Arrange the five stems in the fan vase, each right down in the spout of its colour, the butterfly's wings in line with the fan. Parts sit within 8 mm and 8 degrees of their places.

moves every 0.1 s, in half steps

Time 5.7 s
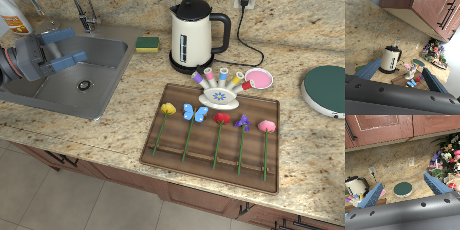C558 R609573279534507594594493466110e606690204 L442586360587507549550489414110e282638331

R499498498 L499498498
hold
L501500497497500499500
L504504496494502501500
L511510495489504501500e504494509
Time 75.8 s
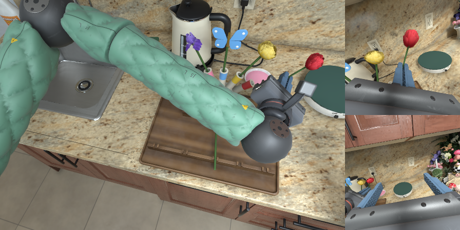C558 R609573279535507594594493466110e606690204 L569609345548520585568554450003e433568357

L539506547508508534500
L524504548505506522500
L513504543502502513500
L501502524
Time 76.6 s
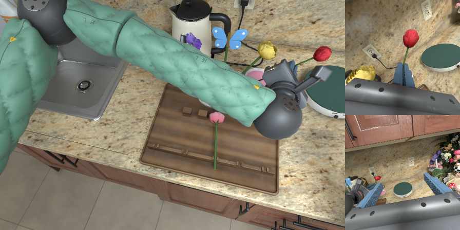C558 R609573279534507594594493466110e606690204 L574610355547524585557565450003e434566355

L491504500500502500500
L483512502502504499500
L477516503
L474520506
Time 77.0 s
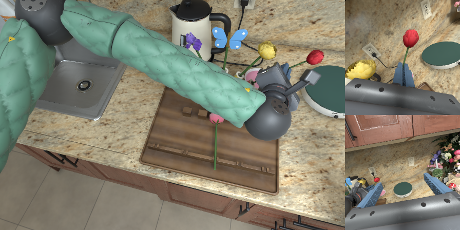C558 R609573279534507594594493466110e606690204 L571614356549523584556565449003e431567357

L467528505
L461536506
L462534508e484518513
L468528507
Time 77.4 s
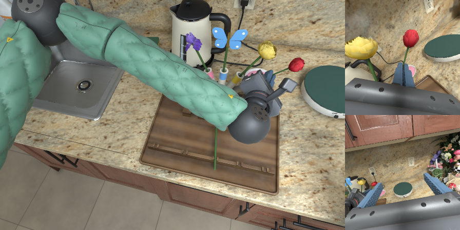C558 R609573279534507594594493466110e606690204 L564621358549523584556565449003e427569360

L480516501
L489506501
hold
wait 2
L497496499499500498517
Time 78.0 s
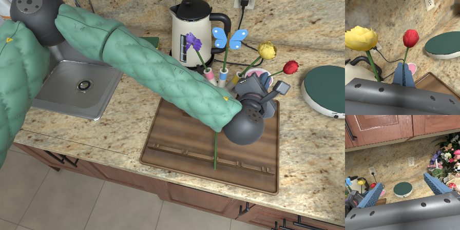C558 R609573279534507594594493466110e606690204 L562623358549524584556565449003e425570360

hold
hold
hold
hold
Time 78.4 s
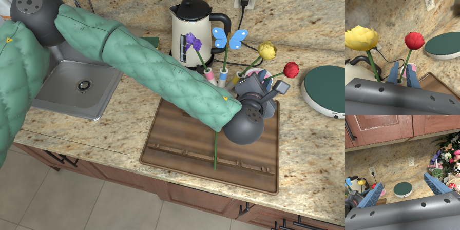C558 R609573279534507594594493466110e606690204 L562623359549524584557565449020e425571361

hold
hold
hold
L484492481
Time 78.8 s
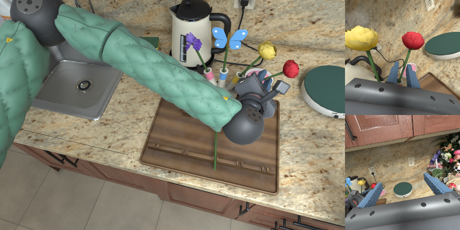C558 R609573279534507594594493466110e606690204 L562623358549524584557565449020e425571361

L470486462501498497500
L453480447497496486500
L442478442494496474500
L436480454494494470500
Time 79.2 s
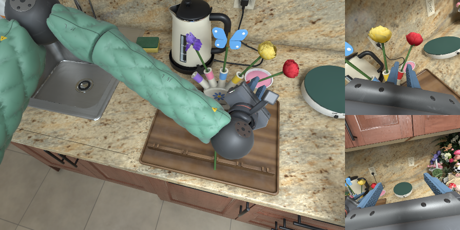C558 R609573279534507594594493466110e606690204 L553620349549521584564558449020e421570362

L436482467492492466500
L436484479493492463500
L434486488494492465500
L433488496494492465500
